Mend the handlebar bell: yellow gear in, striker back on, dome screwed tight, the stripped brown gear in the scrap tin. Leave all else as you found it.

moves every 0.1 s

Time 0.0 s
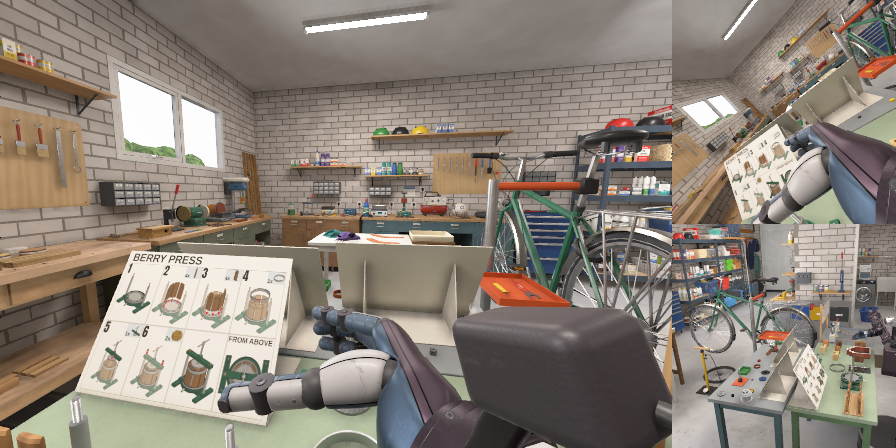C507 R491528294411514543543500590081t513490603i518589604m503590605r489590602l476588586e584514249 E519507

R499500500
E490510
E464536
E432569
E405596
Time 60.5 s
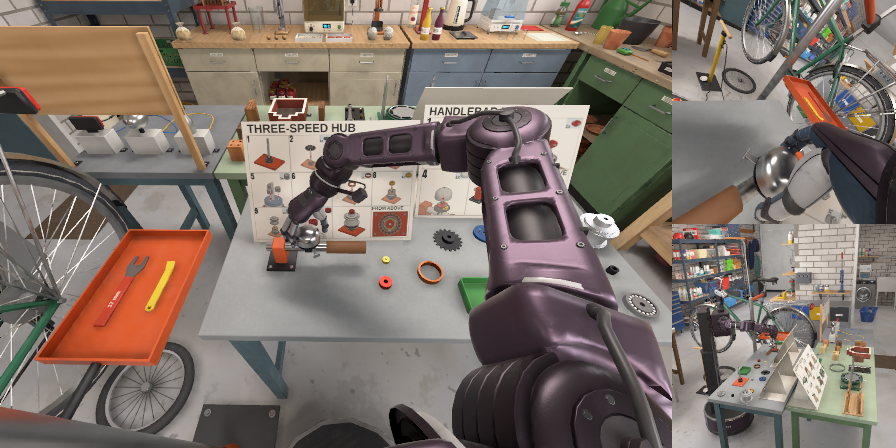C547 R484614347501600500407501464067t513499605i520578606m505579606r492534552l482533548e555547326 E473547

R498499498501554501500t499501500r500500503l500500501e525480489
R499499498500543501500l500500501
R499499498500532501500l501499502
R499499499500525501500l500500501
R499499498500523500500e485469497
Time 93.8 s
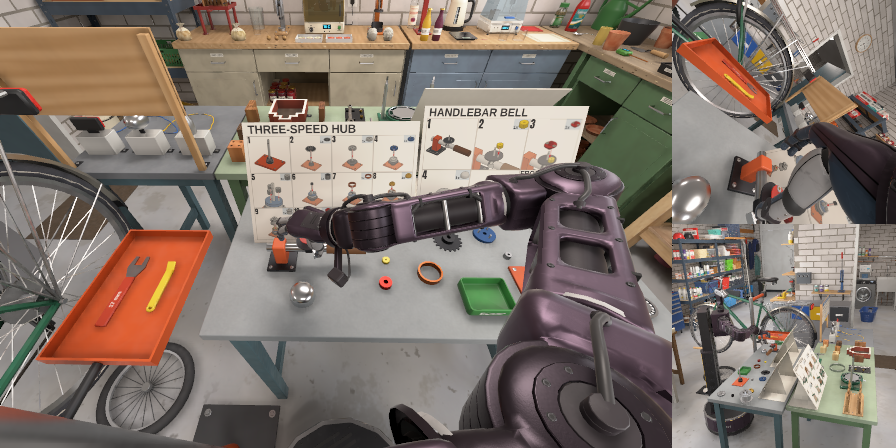C547 R482603333482594528414471543066t513500605i520579605m505579605r492534555l481534549e577560315 E473547

R501496514491518500500
R501498513491519499500
R500499513492519499500
R500500513492519499500
R500499513493519499500
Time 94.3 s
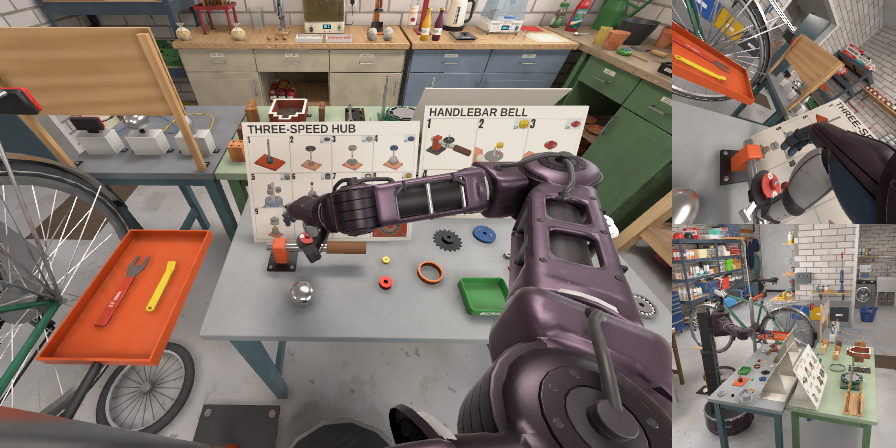C547 R483602340490598518432480570066t513500605i520579605m505579605r492534555l481534549e571558319 E473547

R501499513493519499500
R501499512493520499500
R500500511493520499500e485493508
R500501509494520499500e482489508
R499503507494519498500e481485509
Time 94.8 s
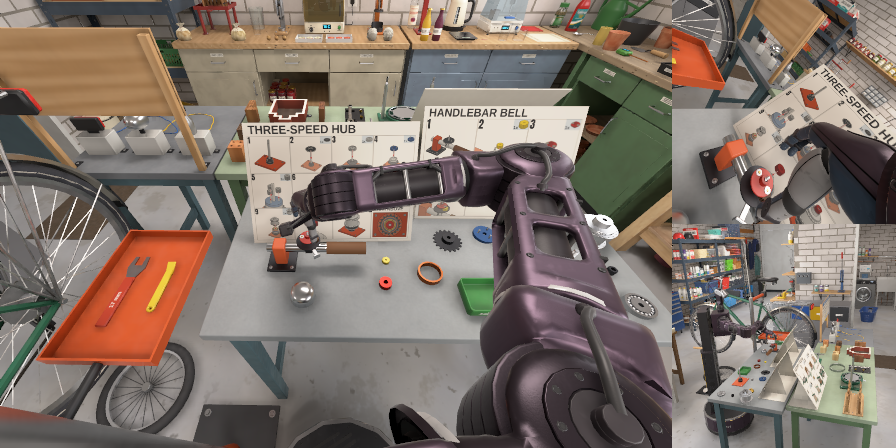C547 R484603345495600508458491590066t513500605i520579605m505579605r492534555l481534549e564557323 E473547

R499505505494519498500e481487509
R499508503494520497500
R500507502495519497500e477473507
R500505501497513498500e483476504
R500501500
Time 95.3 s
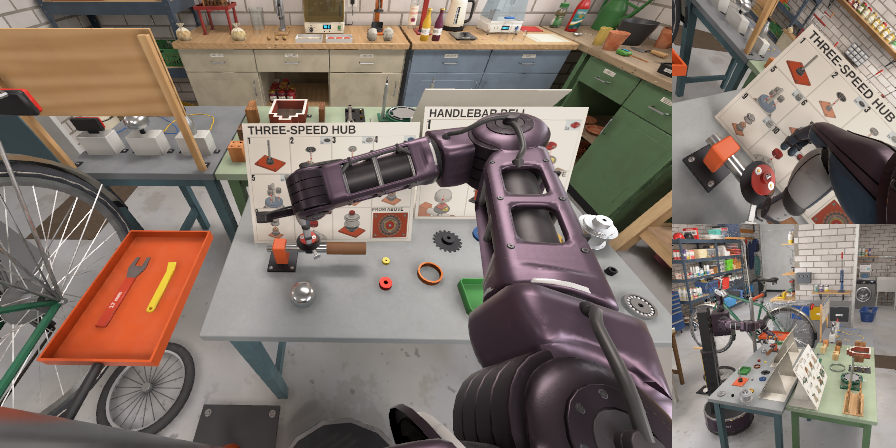C547 R484606347500600500487500599066t513500605i520579605m505579605r492534555l481534549e554547326 E473547

hold
hold
hold
hold
hold
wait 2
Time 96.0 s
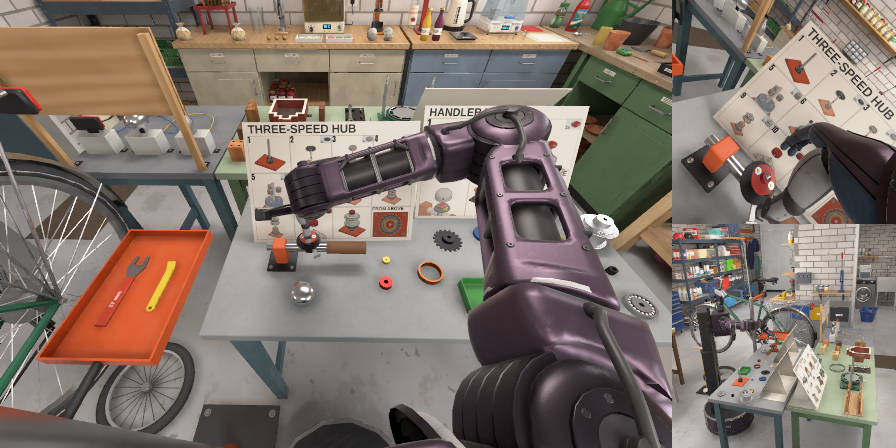C547 R484606347500600500488500599066t513500605i520579605m505579605r492534555l481534549e554546326 E473547

R499501499500501500500t500512500i500488500m500488500l501499501
R499502499500502500500e497495500
R499503499500503500500t500511500i500489500m500488500e495495501
R499503499501503500500t500510500i500488500m500488500e495493501
R499503499500503500500t500510500i500488500m500488500e496496501
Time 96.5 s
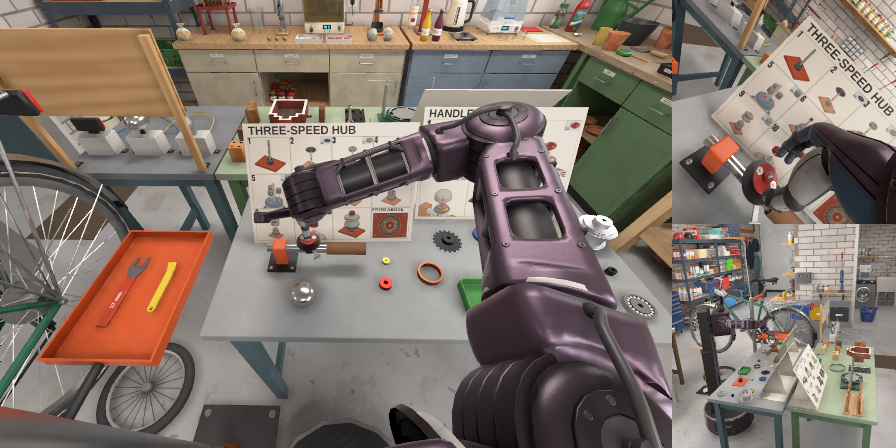C547 R484608347500600500491500600035t513514605i520562606m505562605r492534555l482533550e552546327 E473547

R500504499500502500500t500510500i500490500m500490500e496495500
R499503499500502500500t500506500e496494500
R499503499501502500500t500504500e494493500
R499502499500503500500i500498500e493493500
R500502499500503500500t500507498i500495499m500496499r500500499l500500499e494494500
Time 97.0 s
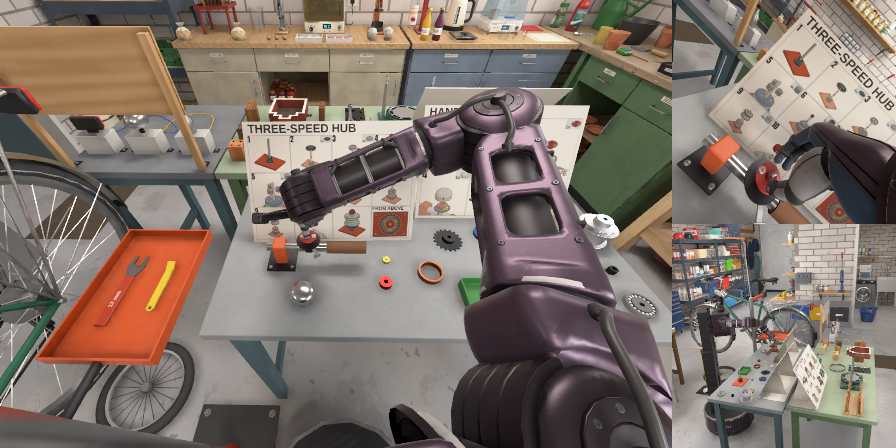C547 R484609347500600500495500600019t513523605i520554606m505555605r492534555l482533550e550542327 E473547

R500503499500503500500t500504499i500498499m500498499r500499500e495495500
R499503498500503500500t500501500i500501500m501500500l500501500e496497501
R499504498500503500500m500502501l500500501e496497501
R499503499e493494500
R500504499500502500500t500499500e495495500
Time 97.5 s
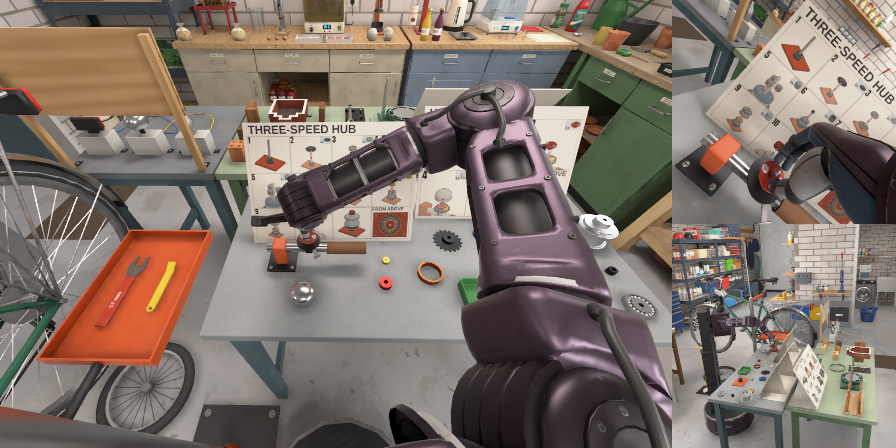C547 R484611347500600500499500600017t513525604i520554605m505554605r492533556l482533550e547540327 E473547

R500502499e495494499
R500503499e496498500
R499503499
hold
hold
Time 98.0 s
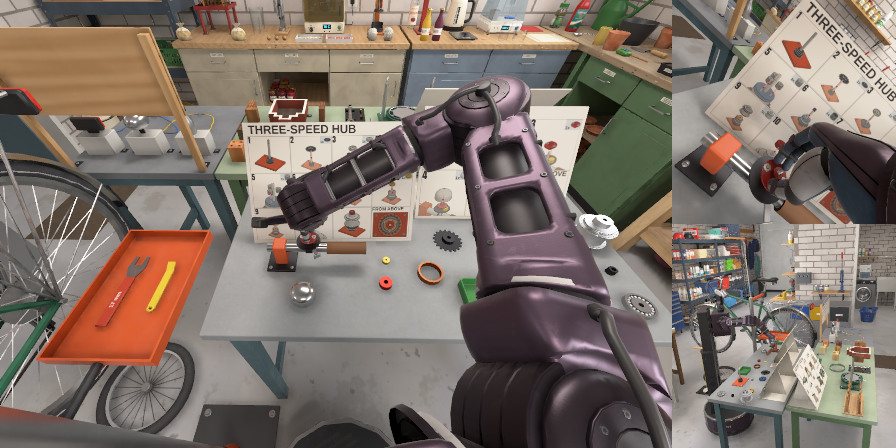C547 R484612347500600500501500600017t513524604i520554605m505554605r492533556l482533550e545539327 E473547

hold
Rt500504500i500495500m500495500
hold
Rt500504500i500495500m500494500
Rt500504500i500494500m500494500
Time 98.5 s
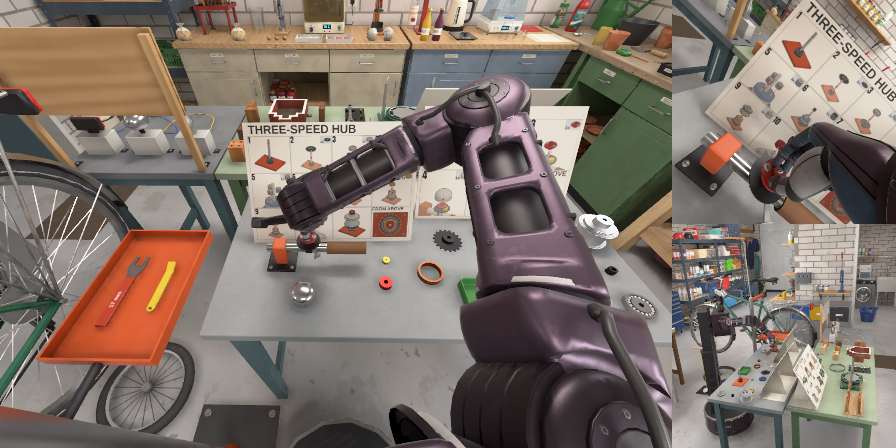C547 R484612347500600500500500600010t513527605i520549606m505549606r492533556l482533550e545539327 E473547

Rt500499500m500494500
Rt500501500m500498499
Rt500507498i499498499m500498498l500500499
Rt501514496i499497498m500496497r500500498l501500498
Rt501516494i499495497m500494497
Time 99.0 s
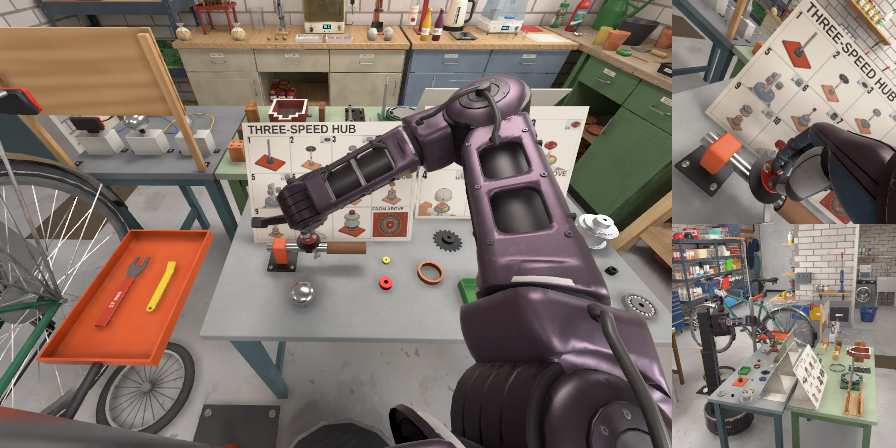C547 R484612347500600500501500600007t513528604i520547606m505548605r492533555l482533549e545539327 E473547

Rt501514495i499494497r500500497l501500498
Ri498493498m500493497l501500498
Ri498493498r500500498
Rt501513496r500500498l500500498
hold
